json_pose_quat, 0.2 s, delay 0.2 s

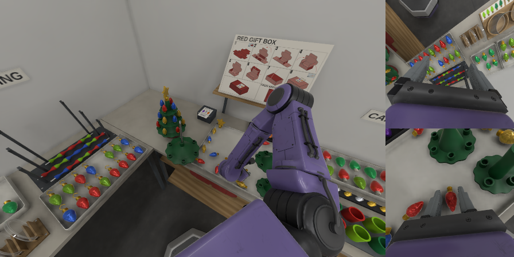R 277 -445 34, 1 -70 -71, -100 -2 1, 40. L 475 400 424, 0 0 -100, 21 98 0, 94. Base. Head -28 46. Camera 121 -38 709, 61 -33 -72, -47 -88 0
{"right": {"position": [0.277, -0.445, 0.034], "rotation": [0.269, 0.660, -0.647, 0.270], "gripper": 0.040}, "left": {"position": [0.475, 0.400, 0.424], "rotation": [0.001, -0.104, -0.995, 0.002], "gripper": 0.094}, "base": [0.000, 0.000, 0.000], "head": [-0.487, 0.803]}

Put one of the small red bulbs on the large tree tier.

{"right": {"position": [0.277, -0.445, 0.028], "gripper": 0.030}, "left": {"position": [0.475, 0.401, 0.424]}, "head": [-0.487, 0.800]}
